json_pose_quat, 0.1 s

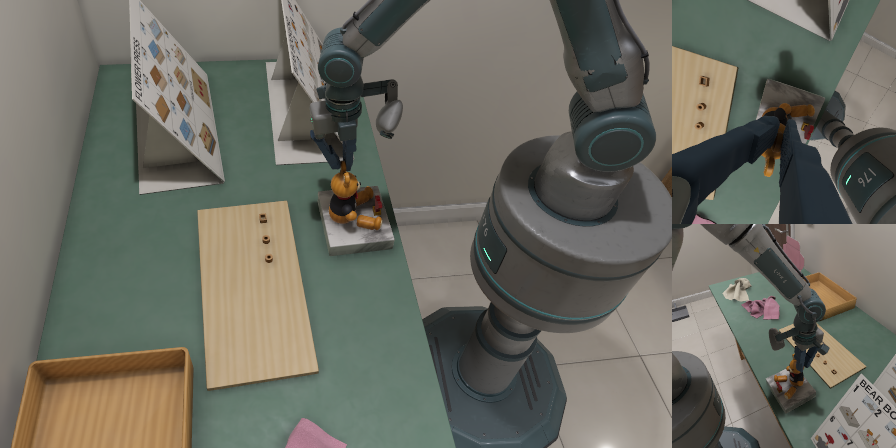R 473 -104 166, -8 -1 -100, -99 -14 8, 8. Base. Camera 585 723 970, -8 -63 -77, -100 6 5
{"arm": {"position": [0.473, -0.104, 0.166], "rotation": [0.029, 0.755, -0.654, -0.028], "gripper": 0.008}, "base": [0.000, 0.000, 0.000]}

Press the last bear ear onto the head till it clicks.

{"arm": {"position": [0.473, -0.104, 0.167], "rotation": [0.031, 0.754, -0.656, -0.027], "gripper": 0.000}}
